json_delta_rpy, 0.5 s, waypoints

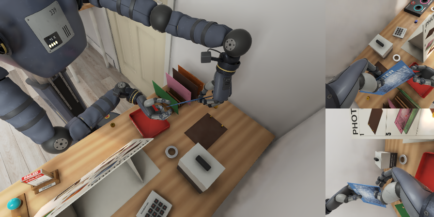R 521 32 193, 87 35 34, 49 -66 -57, 18, tips 15 31 124, 23 64 126, 6 63 125, -10 40 66, -21 39 60. L 634 77 255, -47 16 -87, -61 65 45, 0, tips 15 -40 124, 24 -51 126, 7 -52 125, -10 -42 56, -22 -41 51. Base. Camera 640 -339 743, -20 53 -82, 92 40 3

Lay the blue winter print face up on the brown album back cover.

{"right": {"position": {"x": 11.9, "y": 4.2, "z": 5.4}, "rotation": {"roll": 0.0, "pitch": 0.1, "yaw": 0.1}, "grip": 0.17, "thumb": {"thumb_x": 0.0, "thumb_y": 2.3, "thumb_z": 0.0}, "index": {"index_x": 0.0, "index_y": -2.5, "index_z": 0.0}, "middle": {"middle_x": 0.0, "middle_y": -2.4, "middle_z": 0.0}, "ring": {"ring_x": -0.1, "ring_y": 0.1, "ring_z": -0.9}, "little": {"little_x": 0.3, "little_y": 0.4, "little_z": -0.1}}, "left": {"position": {"x": -0.6, "y": -0.4, "z": 0.5}, "thumb": {"thumb_x": 1.9, "thumb_y": -16.5, "thumb_z": -6.3}, "index": {"index_x": -2.7, "index_y": 9.8, "index_z": -3.9}, "middle": {"middle_x": -1.3, "middle_y": 7.9, "middle_z": -4.2}, "ring": {"ring_x": -0.1, "ring_y": -0.3, "ring_z": -0.1}, "little": {"little_x": 0.4, "little_y": 0.0, "little_z": 0.0}}}
